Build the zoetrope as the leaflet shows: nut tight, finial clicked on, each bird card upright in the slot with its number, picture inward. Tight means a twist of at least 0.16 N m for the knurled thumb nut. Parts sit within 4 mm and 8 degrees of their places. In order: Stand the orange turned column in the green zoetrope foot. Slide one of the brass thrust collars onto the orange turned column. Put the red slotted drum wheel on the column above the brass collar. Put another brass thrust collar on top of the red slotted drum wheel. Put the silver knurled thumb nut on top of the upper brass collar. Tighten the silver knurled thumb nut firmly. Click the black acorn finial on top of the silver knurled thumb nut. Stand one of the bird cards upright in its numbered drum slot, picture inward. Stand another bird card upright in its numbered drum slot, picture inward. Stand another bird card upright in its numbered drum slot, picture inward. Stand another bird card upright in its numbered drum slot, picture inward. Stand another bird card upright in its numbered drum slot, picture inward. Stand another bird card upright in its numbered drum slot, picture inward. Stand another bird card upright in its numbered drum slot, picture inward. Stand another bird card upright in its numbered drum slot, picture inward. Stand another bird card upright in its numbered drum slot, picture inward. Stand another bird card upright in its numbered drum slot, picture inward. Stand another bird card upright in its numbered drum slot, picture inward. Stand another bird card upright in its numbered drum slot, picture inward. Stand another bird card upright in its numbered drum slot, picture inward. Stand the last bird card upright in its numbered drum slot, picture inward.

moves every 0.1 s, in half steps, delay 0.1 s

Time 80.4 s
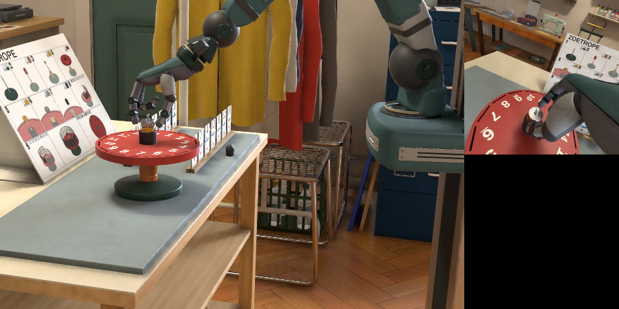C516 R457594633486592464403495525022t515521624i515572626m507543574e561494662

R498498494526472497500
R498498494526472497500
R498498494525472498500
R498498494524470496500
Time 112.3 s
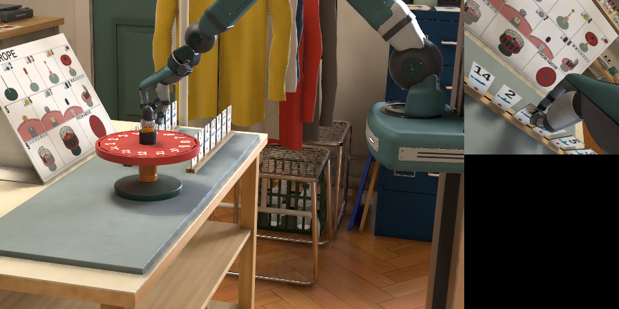C516 R453615718500600501405500533000t515538625i517553626m506544574e545506689

Rt500503499i500496499
Ri500495498m500500497
Rt501505498i501493498
R500498500m500500497
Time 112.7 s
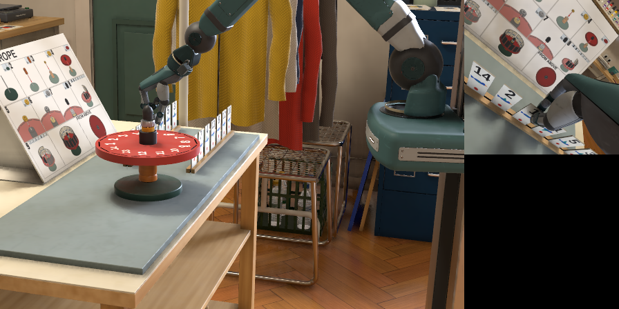C516 R453615718500600501405500533000t515538625i517552626m506544573e545506689

R500484500m500500497
R500466500
R500436500
R499412498
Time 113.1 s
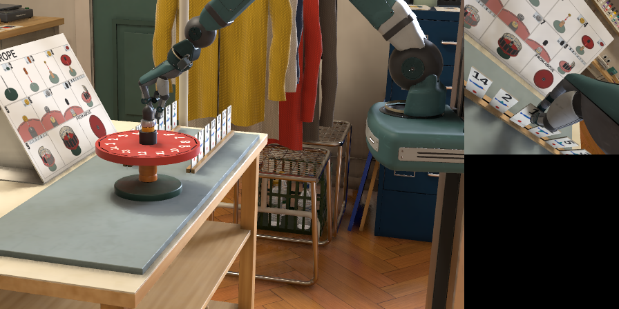C516 R453608718500600501405500533000t515538625i517552626m506544569e548504688

R498396488500498500500
R494396472500496500500
R487414445498492501500
R480442416498488501500
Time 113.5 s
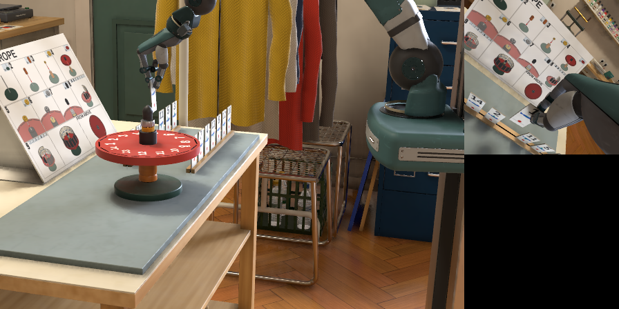C516 R451588712499600500404499530000t515538625i517552626m506544569e556497683

R477472396499484503500
R475492388498482505500
R475502384498482505500
R473504384497482503500
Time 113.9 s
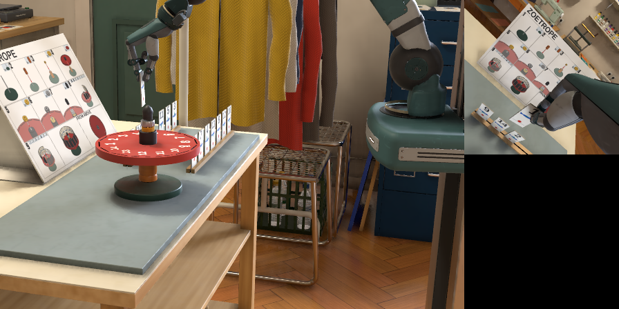C516 R446584690497600499402497518000t515538625i517552626m506544569e556496677

R473502382497484503500
R474504382495484504500
R474504382495484504500
R475504384495484504500
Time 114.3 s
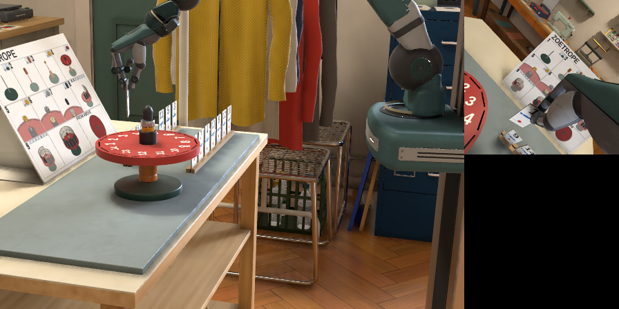C516 R441585670495600497400495508000t515538625i517552626m506544569e554497672

R475506384495484504500
R475508384495484504500
R476508385495486504500
R478508393495486504500
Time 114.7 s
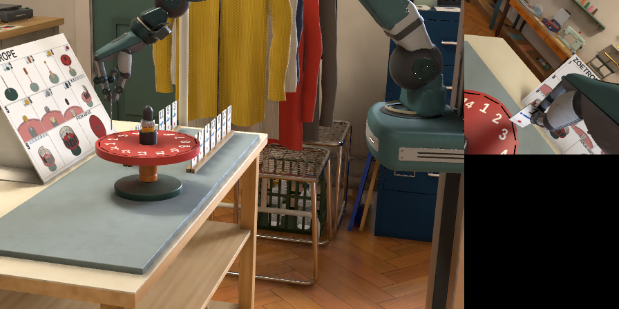C516 R435586647493600493400493497000t515538625i517552626m506544569e549501665

R483506417497490503500
R490504444497494503500
R496502472
R500500487500498500500
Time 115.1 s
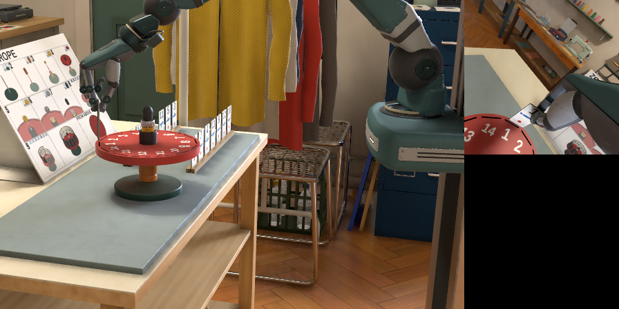C516 R432588631492599491401491490000t515538625i517552626m506544569e545505659

hold
R500500500500500500500
hold
R501502504497504497500
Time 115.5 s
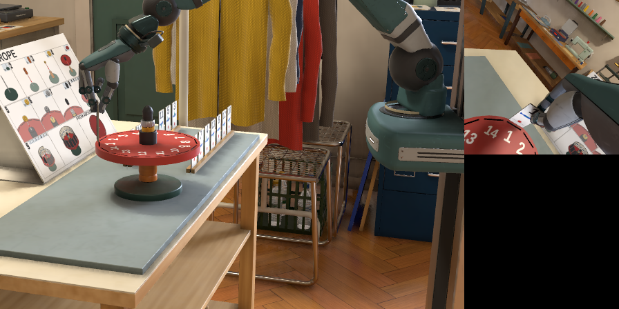C516 R432588631492599491401491490000t515538625i517552626m506544569e544505659

R499506504494508496500
R499508504494508496500
R501508504
R501508504499502498500
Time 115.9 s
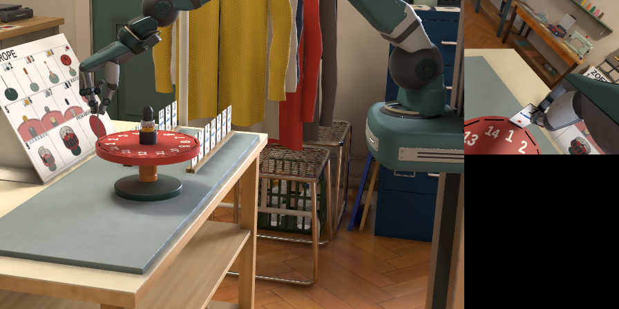C516 R432589632494599488400494495000t515538625i517552626m506544569e544505659

R499510503
R498510501
R500508500
hold
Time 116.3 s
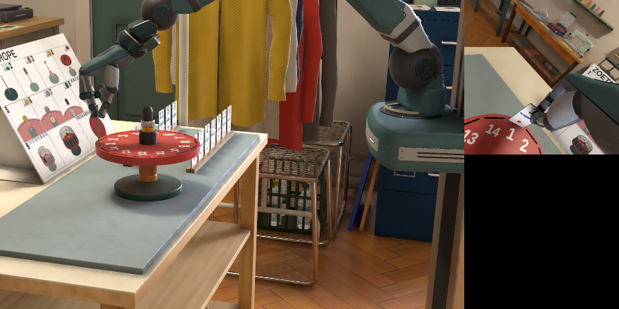C516 R432591632495599488400494495000t515538625i517552626m506544569e543506659

hold
hold
R499504496501500496500
R499508492500500494500
R499508485499500492500
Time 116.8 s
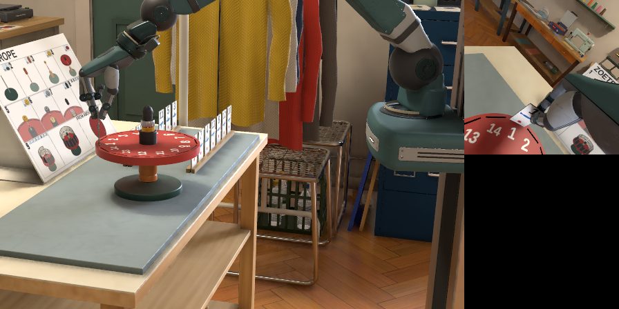C516 R432592631497599488400496495000t515538625i517552626m506544569e542507658

R501508480499500492500
R506504470498500494500
R510502462496500499500
R511500466496500499500
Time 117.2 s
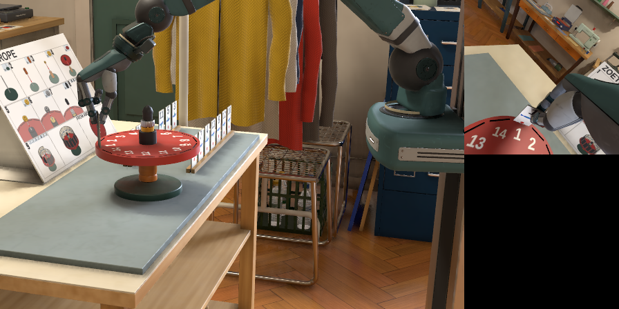C516 R433593626501599486400500495000t515538625i517552626m506544569e541508656

R509500478t501504499i500496499m500500499
R504500488498500501500t501501500i500499500
Rt501499500i500501500m500500501
Rt501497500i500503500m500500501
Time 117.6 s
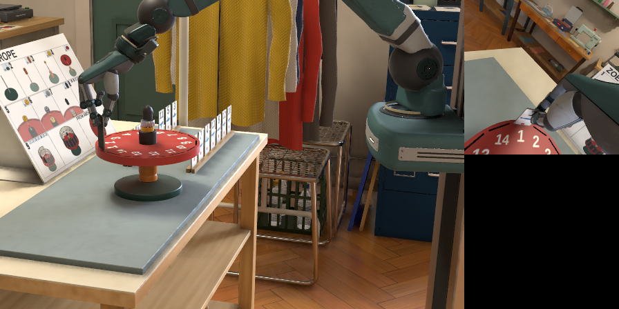C516 R434593622500599485400500495000t514538625i517552626m506544568e542508655

R500500500t501495500i500505500
Rt501492500i499511500m500500502
Rt500495500i498508500m500500503
Rt500499500i499504500m500500502
